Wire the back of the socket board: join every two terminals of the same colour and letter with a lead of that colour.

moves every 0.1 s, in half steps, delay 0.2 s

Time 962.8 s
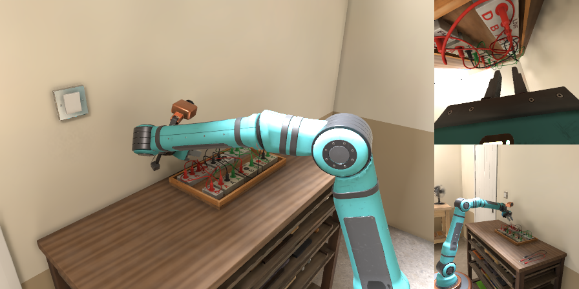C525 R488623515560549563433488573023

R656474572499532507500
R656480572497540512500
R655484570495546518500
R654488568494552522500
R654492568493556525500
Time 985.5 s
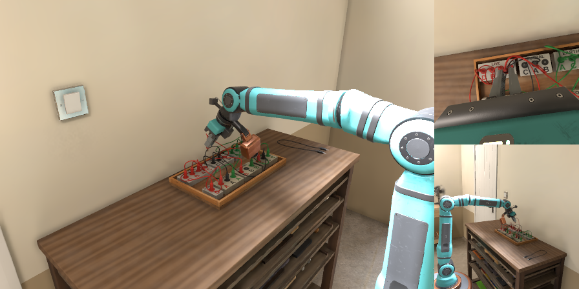C525 R484627525457584533561500579010

R485576506
R496564502
R504546498
R513524499
R522510499
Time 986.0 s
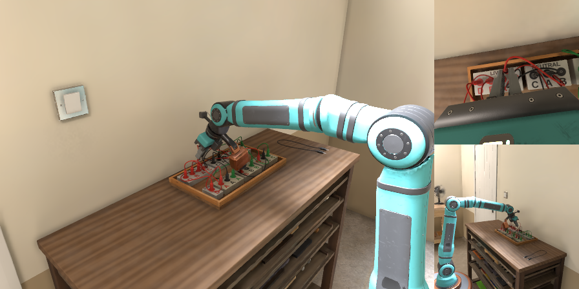C525 R480642527457584533561500579010

R530502500
R530498500
R522496499
hold
R504502500
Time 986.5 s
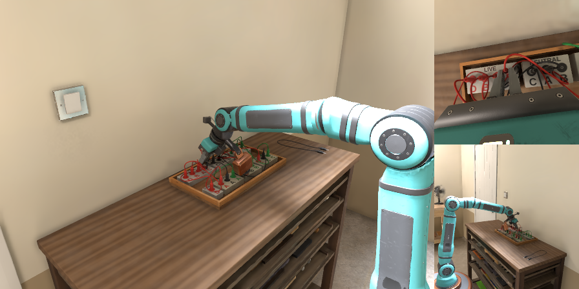C525 R484644527457584533561500579010

R504510498
R504516498
R502522499
R502526499
R500526500
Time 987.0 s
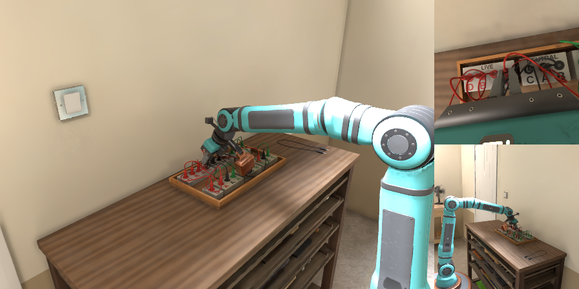C525 R485646527457584533561500579010

R500526500
hold
R500516500
R500508500
R499504498
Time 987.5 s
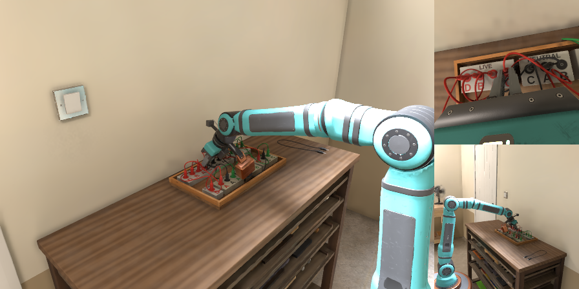C525 R485647527456583534561500579010

R499502498
hold
hold
hold
R500496500
R500492500
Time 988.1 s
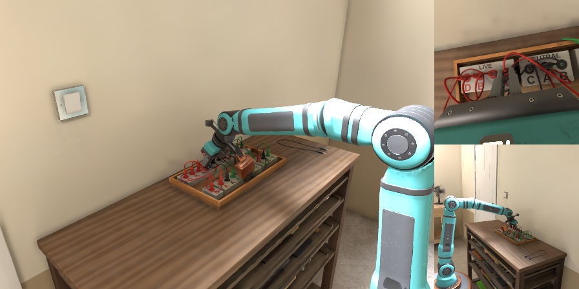C525 R485647527457584533561500579010

R500486500
R500482500
R500480500
R500476500
R501476497
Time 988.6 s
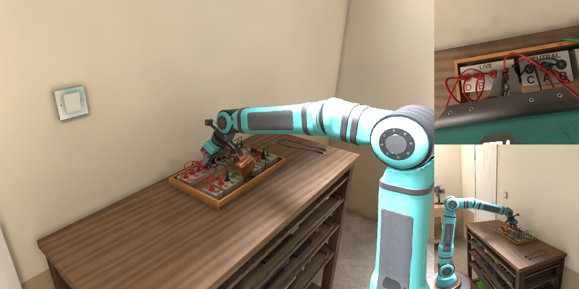C525 R485646528458585532561500579010

R501480497
R502484499
R502486499
hold
hold
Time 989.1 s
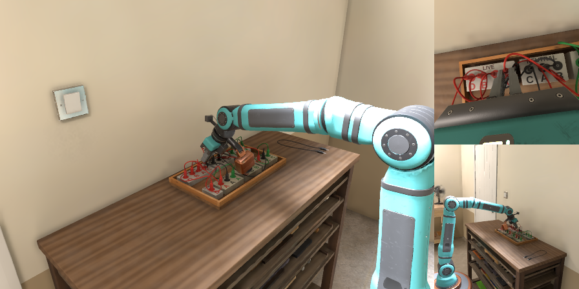C525 R485642527457584533561500579010

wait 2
R508496499
R513498499
R513502499
R508508499
R504510498
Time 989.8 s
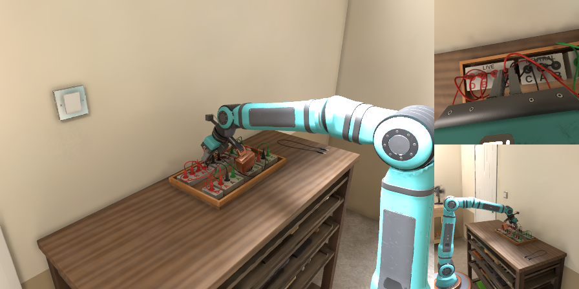C525 R486642527457584533561500579010

R499508498
R490504498
R482500499
R475498498
R473498499
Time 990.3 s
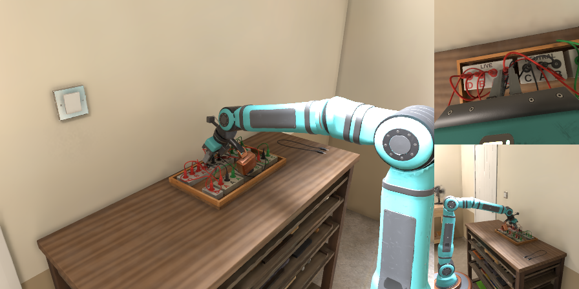C525 R485644527457584533561500579010

R476498500
R480496500
R488496498
R497496497
R510496498
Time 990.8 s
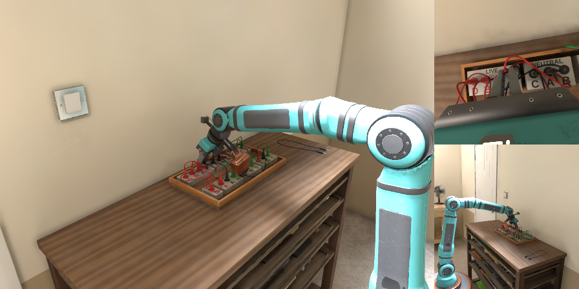C525 R480644528457584533561500579010

R522496499
R528496499
R530498498
R522498499
hold
